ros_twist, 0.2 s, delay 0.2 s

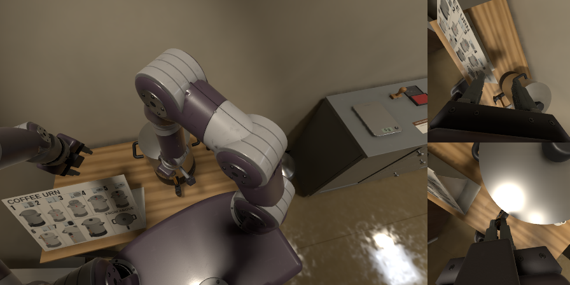R 352 -34 270, 28 14 -95, 47 -88 0, 11. L 429 194 427, 31 0 -95, 62 -76 20, 59. Base. Camera 1 -32 980, 45 -25 -86, -48 -88 0

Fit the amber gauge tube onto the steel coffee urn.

right_twist: {linear: {x: 0.000, y: 0.001, z: -0.014}, angular: {x: 0.00, y: 0.00, z: 0.00}}
right_gripper: {position: 0.001}
left_twist: {linear: {x: 0.000, y: 0.000, z: 0.000}, angular: {x: 0.00, y: 0.00, z: 0.00}}
left_gripper: {position: 0.059}
cmd_vel: {linear: {x: 0.000, y: 0.000}, angular: {z: 0.00}}
